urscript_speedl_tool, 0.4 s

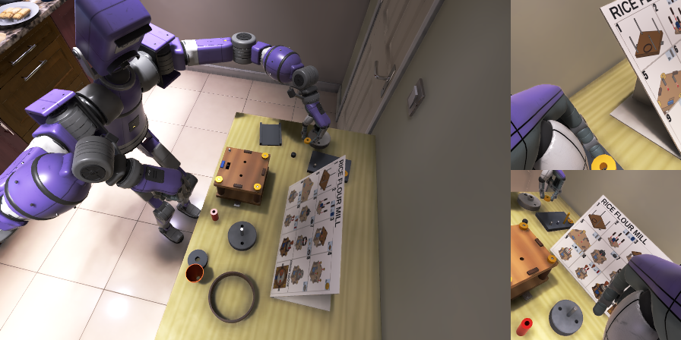R -200 624 334, 0 100 0, 99 0 13, 28, tips 15 17 124, 15 76 125, 6 44 74, -10 40 66. L 213 782 653, -20 94 -27, -79 1 62, 14, tips 15 -22 124, 16 -56 125, 6 -45 64, -10 -42 57. Base. Camera 1786, 1 83 55, 100 -1 0

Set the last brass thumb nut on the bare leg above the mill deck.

speedl(in_tool([0.000, 0.000, 0.000, 0.00, 0.00, 0.00]), a=5) # right
rq_move(181) # right
set_thumb([0.000, 0.000, 0.000]) # right
set_index([0.000, 0.000, 0.000]) # right
set_middle([0.000, 0.000, 0.000]) # right
set_ring([0.000, 0.000, 0.000]) # right
speedl(in_tool([0.139, 0.139, 0.030, -0.24, 0.01, 0.66]), a=5) # left
rq_move(254) # left
set_thumb([0.000, -0.012, -0.003]) # left
set_index([-0.001, 0.011, -0.004]) # left
set_middle([0.000, 0.000, 0.000]) # left
set_ring([0.000, -0.002, -0.002]) # left
set_base([0.000, 0.000, 0.000])
